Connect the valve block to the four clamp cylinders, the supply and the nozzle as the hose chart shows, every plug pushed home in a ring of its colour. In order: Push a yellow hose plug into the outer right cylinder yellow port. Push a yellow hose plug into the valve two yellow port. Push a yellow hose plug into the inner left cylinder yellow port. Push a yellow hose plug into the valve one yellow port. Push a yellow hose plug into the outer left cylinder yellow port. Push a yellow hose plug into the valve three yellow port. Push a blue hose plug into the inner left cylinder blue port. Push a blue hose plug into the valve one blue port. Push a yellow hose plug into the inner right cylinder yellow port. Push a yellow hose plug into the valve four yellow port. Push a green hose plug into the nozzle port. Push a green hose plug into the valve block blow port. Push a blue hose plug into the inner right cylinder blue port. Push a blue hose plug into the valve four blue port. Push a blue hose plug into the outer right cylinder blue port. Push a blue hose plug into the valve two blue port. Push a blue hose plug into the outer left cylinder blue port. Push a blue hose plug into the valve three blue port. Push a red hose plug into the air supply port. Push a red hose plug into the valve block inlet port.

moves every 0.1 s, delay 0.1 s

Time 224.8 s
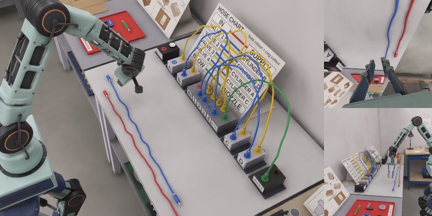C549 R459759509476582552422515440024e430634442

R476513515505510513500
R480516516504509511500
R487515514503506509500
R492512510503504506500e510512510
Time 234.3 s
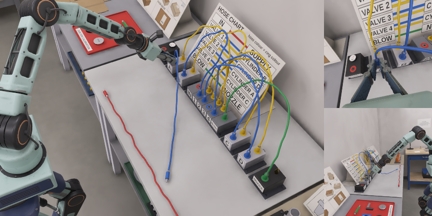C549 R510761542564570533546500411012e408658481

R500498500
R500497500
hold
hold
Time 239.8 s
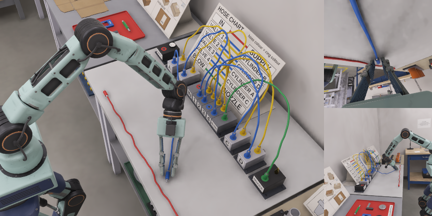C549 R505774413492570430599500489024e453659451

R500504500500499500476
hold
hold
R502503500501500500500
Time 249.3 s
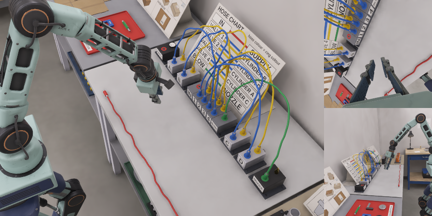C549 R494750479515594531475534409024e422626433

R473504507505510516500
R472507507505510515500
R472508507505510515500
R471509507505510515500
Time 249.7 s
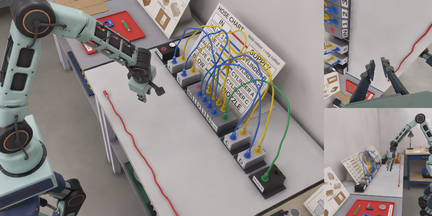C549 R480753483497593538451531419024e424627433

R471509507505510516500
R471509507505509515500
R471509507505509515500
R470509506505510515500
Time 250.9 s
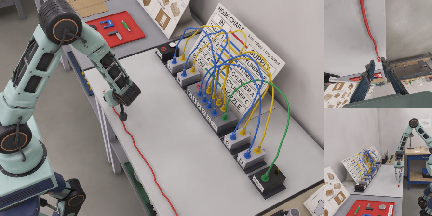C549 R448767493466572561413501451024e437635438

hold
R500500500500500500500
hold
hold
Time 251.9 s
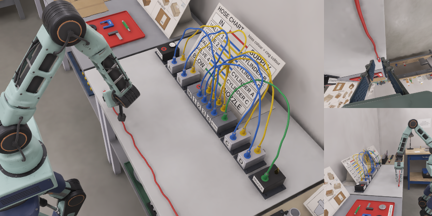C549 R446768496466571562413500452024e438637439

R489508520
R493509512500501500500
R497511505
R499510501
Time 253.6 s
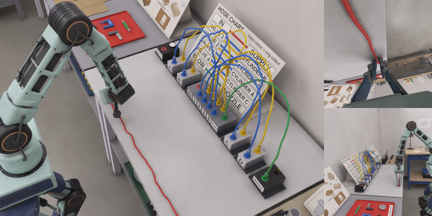C549 R441774504465570562412499452012e441642445

R503478504496493489500
R504473508495490487500
R508475512495490486500
R512480516495489485500
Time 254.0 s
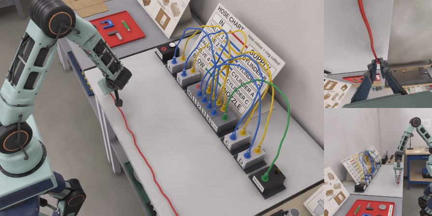C549 R443766506471578555418509443012e431635443

R514484517495489485500
R515487518496489485500
R515487519496489484500
R514488518495489484500
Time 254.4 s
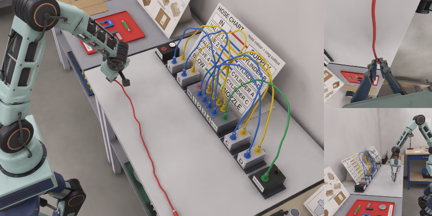C549 R450758515483588544435523427012e420630445

R514487518495489484500
R514487519495489485500
R513488518495489485500
R513489518495489484500
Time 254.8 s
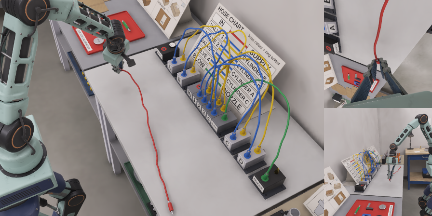C549 R456753522495593536453529417012e414630448

R513489518496489484500
R514491519496490485500
R516494520495490485500
R518496522495489484500
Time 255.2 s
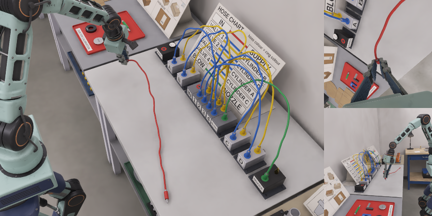C549 R462749530511595530475532409012e408631453

R519498523495489484500
R519499524496489484500
R519500525496489484500
R520500524496489484500
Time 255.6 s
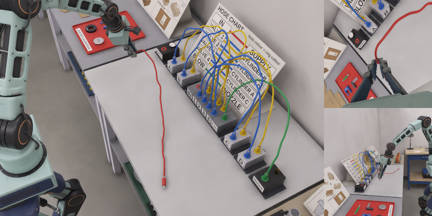C549 R470748541528592527498529404012e404637462

R520501524496489484500
R519501524496489484500
R519501523495489484500
R521502522495489484500
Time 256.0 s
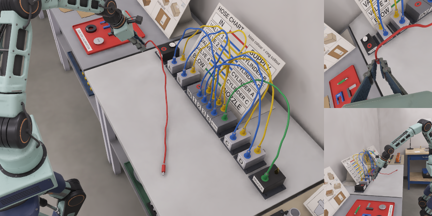C549 R479749551545585527520520404012e400644472

R523504522496488484500
R526508521496489485500
R527511518496490486500
R526512514497492489500
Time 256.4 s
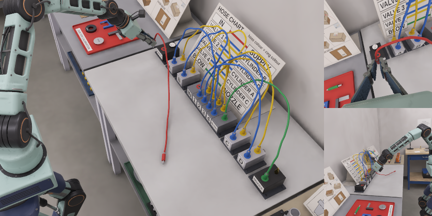C549 R489751560558576530539506408012e398655480

R521510511499495493500
R514507507500498496500
R509504503
R504502501500500500500
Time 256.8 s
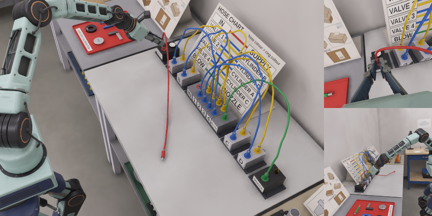C549 R497755565563571532545500411012e400664486

hold
hold
hold
hold
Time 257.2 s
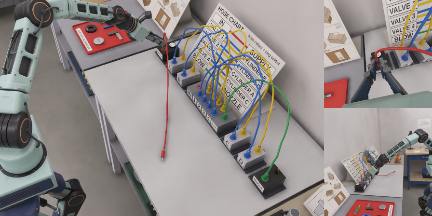C549 R498756565563571532545500411012e401664486

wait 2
R501502499
R501505498
R501507499
R500506500
R500505500
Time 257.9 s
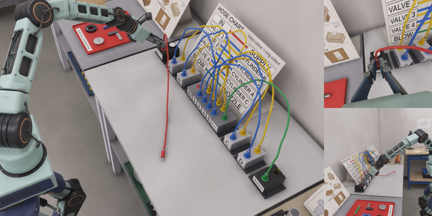C549 R498757565563571532545500411012e401665486

R499505499
R499507499
R499507500
hold
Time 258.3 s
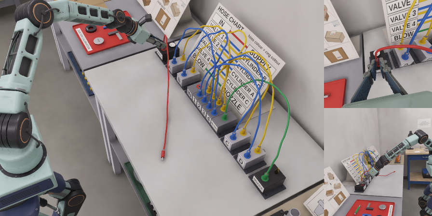C549 R498759565563570533545500411012e401667487

hold
R499511500498500502500
R499515499498500504500
R499515499
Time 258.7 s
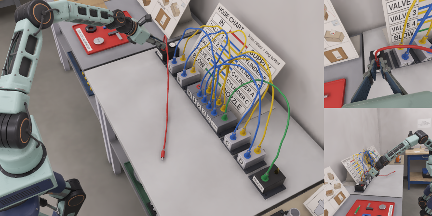C549 R498760565563571532545500411012e402667487

R499517499498500503500
R498517499498500502500
R498515499499500500500
R498507499
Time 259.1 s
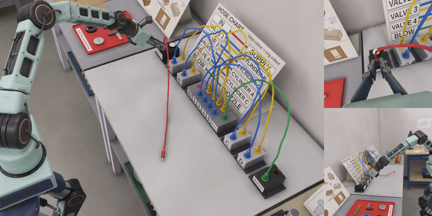C549 R498761565563571532545501411012e402668488

R499501499499500501500
R500499500
R500498500
hold
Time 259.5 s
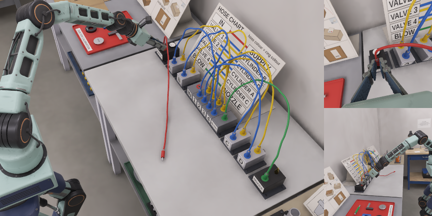C549 R498761565563571532546500411012e401667488

R499497500500500499500
hold
hold
R500497499500500500512
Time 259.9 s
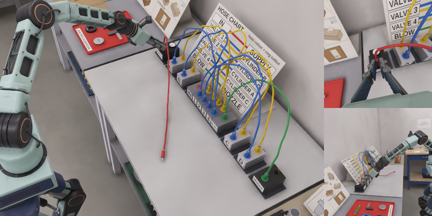C549 R498761565563571532545500411012e401668488

hold
R499499499
hold
R498501499
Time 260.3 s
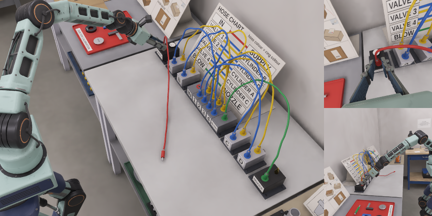C549 R498760564563571532546500411024e401667487

R491497495
R482491491498499501500
R474485487495497504500
R471483483491495506500
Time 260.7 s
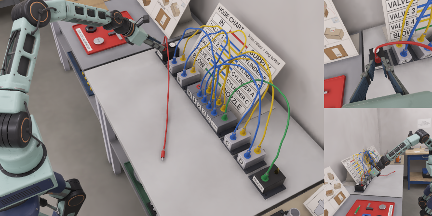C549 R494759562563571532546499411024e398664486

R478484477488494508500
R486488471486493509500
R497492464485492510500
R504495459485491510500
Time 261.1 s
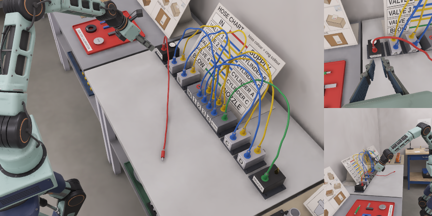C549 R484752551550583523556489418024e404647474

R509497457486492511500e528486479
R510498456485492511500e526491482
R510499457485492510500
R511499456485492510500
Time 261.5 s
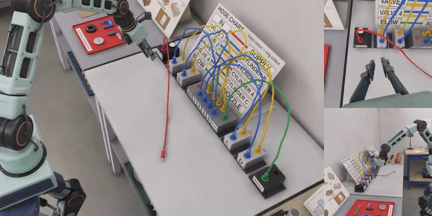C549 R487750535537592512567483427024e412643467

R510500456485492510500
R509500456485492510500
R509501457485492510500
R510502456485492510500
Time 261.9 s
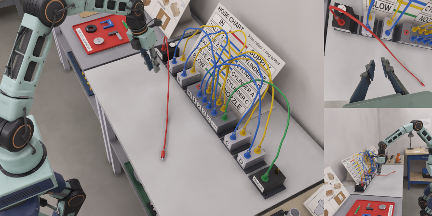C549 R491750516523597495578479441024e421642462

R509505456486492510500
R509508455486492509500
R509509454485492509500
R508510454485492509500
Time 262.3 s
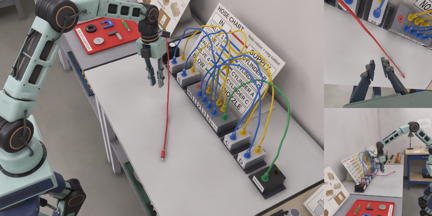C549 R495752497510597476588480456024e429645460

R508511454485492510500
R508511453485492510500
R508511453485492509500
R507512453485492509500
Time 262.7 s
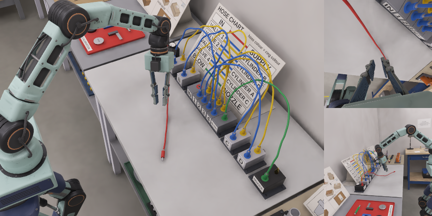C549 R498756477501590456595485471024e436651461

R507513455486492509500
R506513457487492509500
R503515463488493507500
R501517470490495506500
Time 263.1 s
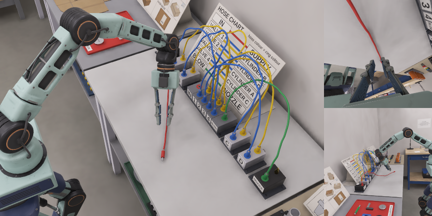C549 R502761457495579438599494486024e443657461

R500515481493496504500
R500510488496498502500
R499505495498499501500
hold
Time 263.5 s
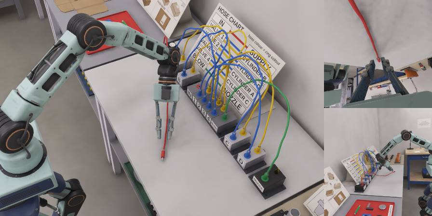C549 R502767447494571430600500492024e446663463

hold
hold
hold
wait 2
R499502489
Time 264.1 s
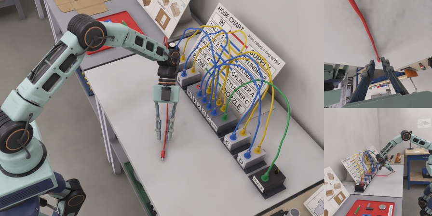C549 R502768447494571429600500492024e446663463

R498505478
R498507474
R499508478
R499510485
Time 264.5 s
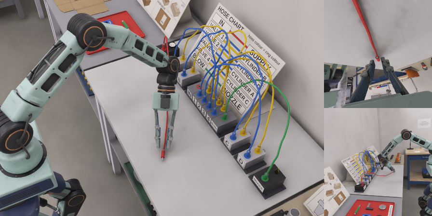C549 R501770438494571429600500492024e446661461

R500511493e501505503
R500510498
R500507501
hold
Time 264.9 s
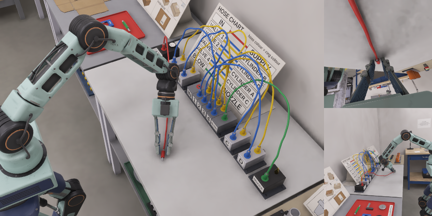C549 R501774435494570429600500492024e447663461

hold
R500504500500500500476
hold
hold
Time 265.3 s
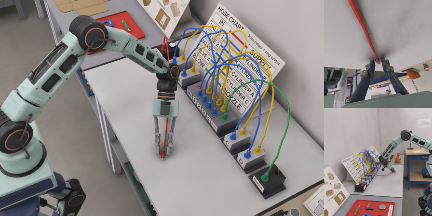C549 R501774435494570429600501492022e447663461

hold
hold
hold
R502503500501499500500
hold
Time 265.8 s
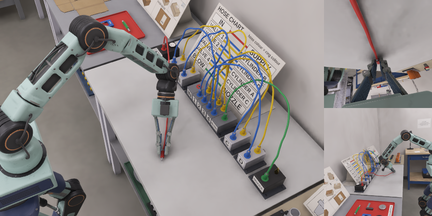C549 R500774435494570429600501492012e447663462

hold
R502490501505503497500
R502477502509505494500
R502471505512507492500
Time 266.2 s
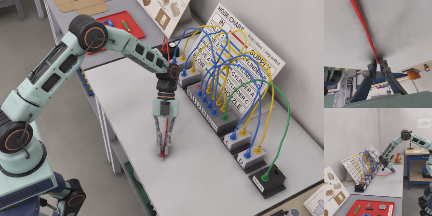C549 R501773436494572431600500491012e446661460

R503474511513508491500
R505479517513508491500
R505484520513508491500
R505485521514508491500
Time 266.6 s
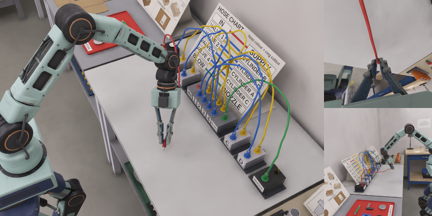C549 R503761441498586449597488477012e439645450

R505486520514508491500
R504486520514508491500
R504486521515508491500
R504487521514508491500
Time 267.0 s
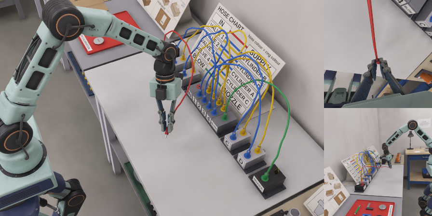C549 R504756449505594465592482464012e435639445

R504487520514508491500
R504488522514508491500
R504490522514508491500
R505493526515508491500
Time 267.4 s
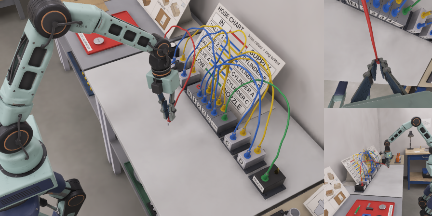C549 R506750458515598484583479449012e429632440

R505496528514508491500
R505498530514508490500
R505500532514508490500
R505500531514508491500
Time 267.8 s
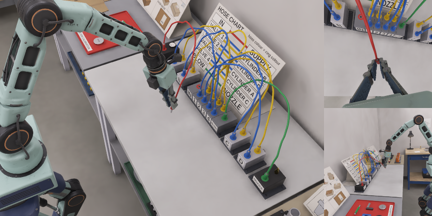C549 R508748470528596502573480435012e425629437

R505500531514508491500
R505501531515508491500
R506501531514508490500
R509502530513507491500
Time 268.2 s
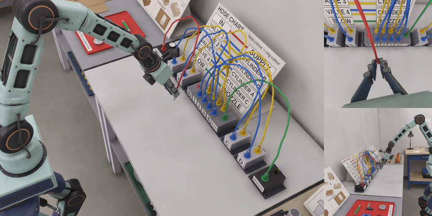C549 R510748484542589518561486422012e422629440

R513504528512506492500
R522506524511506493500
R529507521509505494500
R533508519508504494500
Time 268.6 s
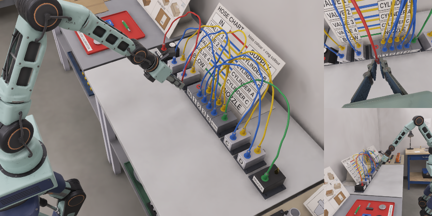C549 R518751497556578528551495414012e426635448

R533508516507504495500
R528508513505503496500
R522507511503501498500
R515506507
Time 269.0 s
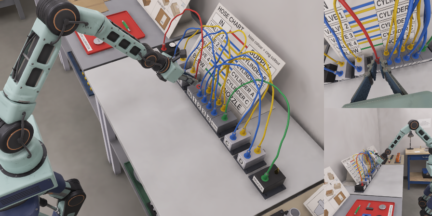C549 R530754504562572532546499411012e432641452

R508504503501500499500
hold
R500500500
hold
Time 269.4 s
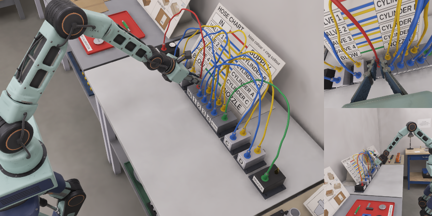C549 R534756506563571533546501411012e436644453

hold
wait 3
R500503500
R501506500
R501507500
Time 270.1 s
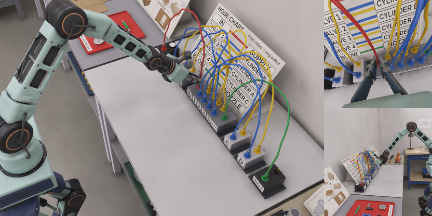C549 R534757506563571533546500411012e436644453

R500505500
R499505500
R498506499
R499508500499500501500
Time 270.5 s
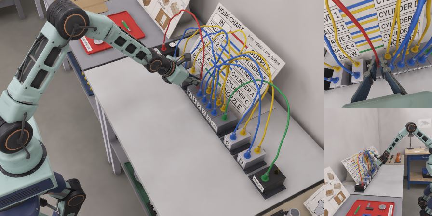C549 R534758506563570533546500411012e437645454

R500508500
hold
hold
hold
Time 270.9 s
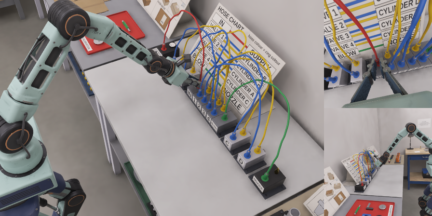C549 R534760506563571532546500411012e437646454

R499509499499500502500
R499513499498500503500
R499515499498500504500
R498517499
R497517498499500502500
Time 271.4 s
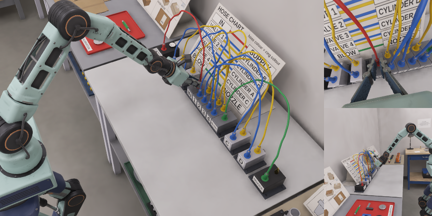C549 R534760506562571532546500411012e438647454

R497514498499500500500
R499507499499500501500
R500502500499500502500
R500499500499500501500
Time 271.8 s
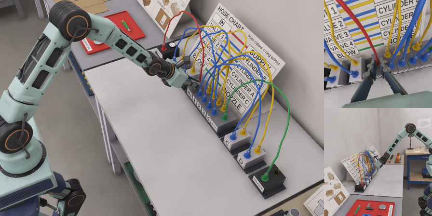C549 R534761506563570533546500411012e438647454

R500498500
hold
hold
R500498500500500500512
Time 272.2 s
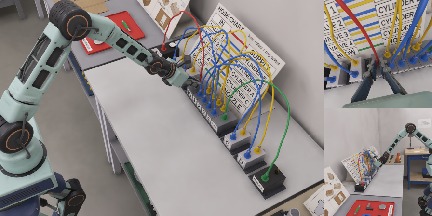C549 R534761506563571532546500411012e438647455

hold
hold
hold
R495498497
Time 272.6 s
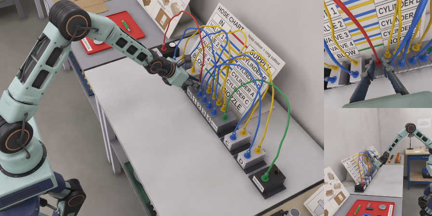C549 R534761506563571532546500411024e438646454

R486494492
R476490488
R468488484
R463485481500500500516
